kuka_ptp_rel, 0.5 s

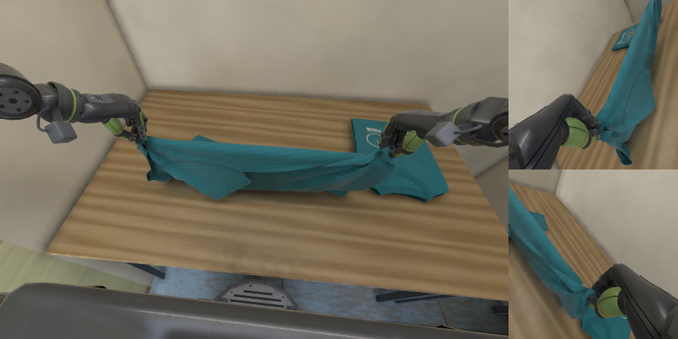R joints 112 78 -107 128 -104 58 -146, 423 -261 266, 2 1 -100, 93 36 2, 0, tips 17 43 123, 16 58 125, 4 49 126, -13 47 122, -27 49 110. L joints 96 89 -92 122 92 -51 -6, 421 316 263, 12 0 -99, -78 61 -10, 0, tips 13 -37 125, 22 -50 126, 3 -51 127, -12 -47 122, -28 -49 109. Torso joints 468. Base. Head 6 54. Camera 94 8 627, 58 6 -81, 10 -100 0

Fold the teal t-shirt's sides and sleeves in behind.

R: PTP_REL {A1 2.94, A2 -6.35, A3 4.58, A4 -7.56, A5 -2.50, A6 0.29, A7 3.50}
L: PTP_REL {A1 15.76, A2 -8.28, A3 -8.40, A4 -8.82, A5 -0.06, A6 0.36, A7 3.18}
L: GRIP(0.2)
SET_torso({t1 1.0})
